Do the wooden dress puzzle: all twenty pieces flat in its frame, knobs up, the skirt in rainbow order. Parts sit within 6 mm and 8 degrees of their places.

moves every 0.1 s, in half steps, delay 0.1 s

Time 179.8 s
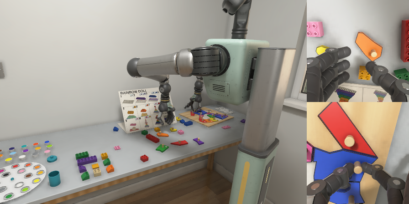C518 R596643657494600504426493567007t500486645i523588640m500512647r477588641e648534609 L525629551505600503413506452024t500522645i523480646m500480647r477480647e481532492

Re491496501
Ri500500501m500501500r500501499
Rt500499500
Rt500497500m500503500
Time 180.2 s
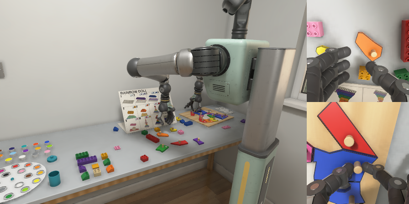C518 R596643657494600504427493568011t500485645i523589640m500513647r477587641e647534609 L525630551505600503413506452024t500522645i523480646m500480647r477480647e481532492

Rt500492499i500504497m500506499r500506497
Rt500491499i500506496m500506499r500510493
Rt500494500i500511491r500510492
Rt500498500i500509493r500505496
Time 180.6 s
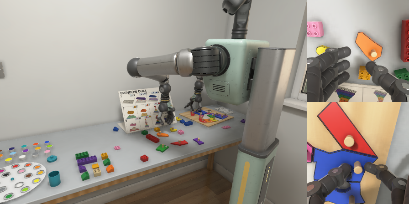C518 R596643657494600504427493568022t500478645i523591639m500518646r477594637e647534609 L525630551505600503413506452024t500522645i523480646m500480647r477480647e481532492

Ri500506495r500504497
R500494496t500501500i500505496r500504497
R500476496r500504497
R501456497501498502500r500504496
